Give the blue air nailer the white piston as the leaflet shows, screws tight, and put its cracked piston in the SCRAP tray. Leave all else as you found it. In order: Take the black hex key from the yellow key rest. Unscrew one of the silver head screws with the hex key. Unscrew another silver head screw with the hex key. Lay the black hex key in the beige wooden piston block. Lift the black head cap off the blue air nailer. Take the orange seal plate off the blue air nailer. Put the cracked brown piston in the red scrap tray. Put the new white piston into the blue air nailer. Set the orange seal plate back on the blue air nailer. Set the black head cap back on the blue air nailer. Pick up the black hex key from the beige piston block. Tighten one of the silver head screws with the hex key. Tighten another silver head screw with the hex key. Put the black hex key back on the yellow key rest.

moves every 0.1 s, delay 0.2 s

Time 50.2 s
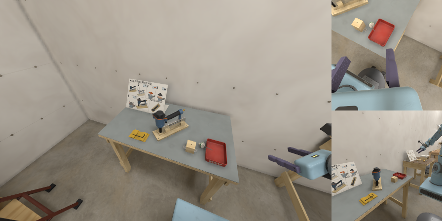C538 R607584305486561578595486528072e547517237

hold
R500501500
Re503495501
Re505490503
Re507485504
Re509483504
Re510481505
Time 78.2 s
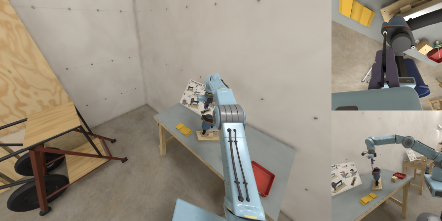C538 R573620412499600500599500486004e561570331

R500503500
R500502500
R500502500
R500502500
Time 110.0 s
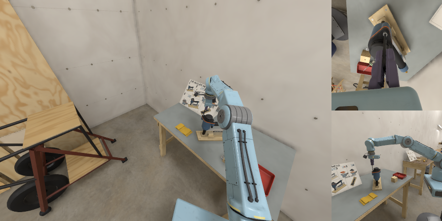C538 R574622413500600500523500597004e567572331

R498501502500449500500
R498501502500449500500
R498501501500448500500
R497501501500449500500
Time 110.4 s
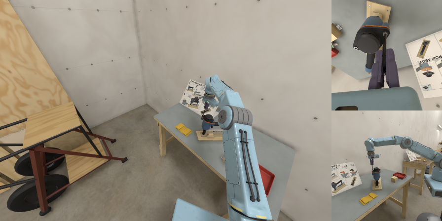C538 R573622414500600500441500581004e569574332

R497501500500449500500
R497501500500448501500e507501498
R498501499500448501500
R498501499500449501500
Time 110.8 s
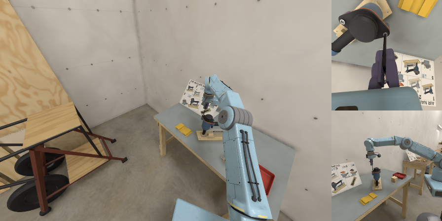C538 R572622414500600500404500526004e569574332

R498501498500449500500
R499501498500449500500
R499501498500449501500
R500501498500448501500
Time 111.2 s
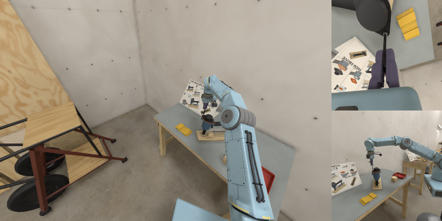C538 R572622413501600500413500451004e572574332

R500501498500449501500
R500501498500449501500
R501501498500449501500
R501501498500449501500
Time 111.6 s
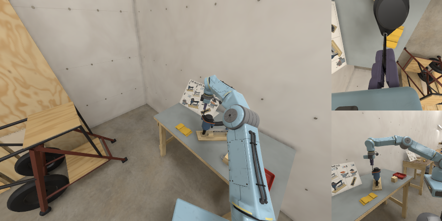C538 R571622412500600500472500404004e574572331

R501499499500459501500
R500497500
R500495501500507500500
R499495501500531500500e499501501
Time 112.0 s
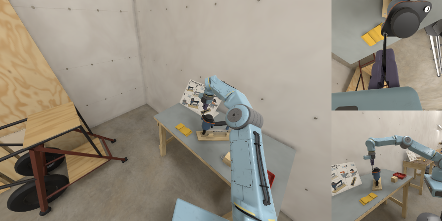C538 R572622411500600500544500410004e576572330

R498498502500546500500e498502501
R500500502500551499500
R499500502500553499500
R499500502500552499500
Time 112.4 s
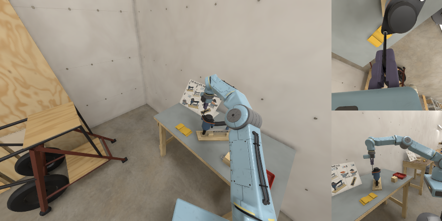C538 R572621412500600500496500400004e574572330

R500500503500552499500
R500500503500553499500
R501501502500552500500
R502500501500552500500
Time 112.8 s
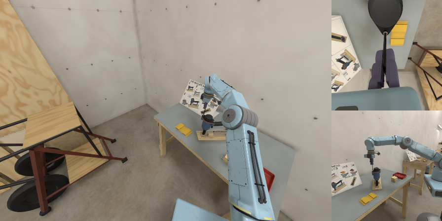C538 R571621413500600500433500426004e572573331

R502500501500553499500
R502500501500552499500
R503500501500552500500e501503501
R503500500500551500500
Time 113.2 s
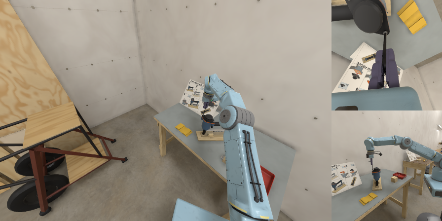C538 R572621414500600500400500495004e570574332

R502500500500550500500
R502500499500550499500
R502500499500550499500
R502500498500550500500
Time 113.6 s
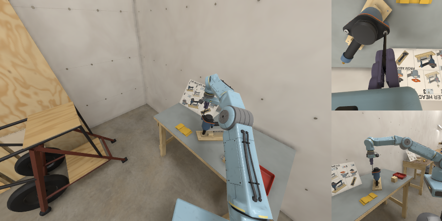C538 R573621414500600500425500566004e569574332

R501500498500550500500
R502500498500551500500
R501500498500551500500
R500499497500550500500
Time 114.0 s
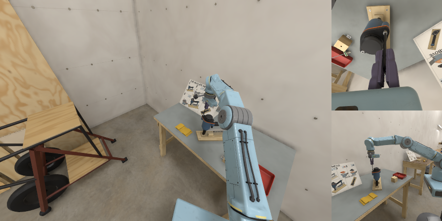C538 R574621413500600500490500600004e568573332

R499499497500550499500e498495497
R499500498500550499500
R500500498501551500500
R499499498501550500500
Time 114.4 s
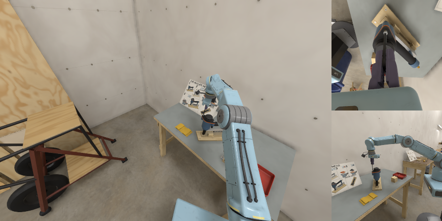C538 R574621412500600500569500572004e566570331

R498499498500550500500
R498501499500543500500
R499501500500528499500
R500501500500514499500
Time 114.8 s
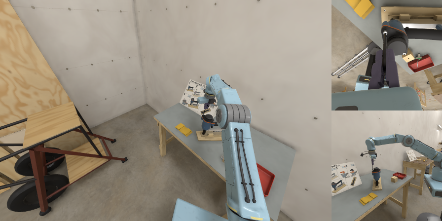C538 R573621411500600500600500506004e563568330

R500502500
R500503500
R500503500
R500504500
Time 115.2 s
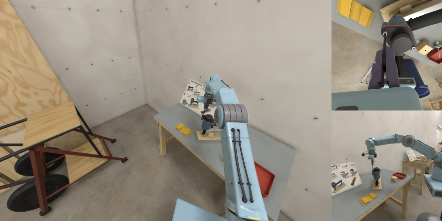C538 R573621411500600500599500487004e562569330

hold
hold
R501501501500479500500
R502501501500457500500
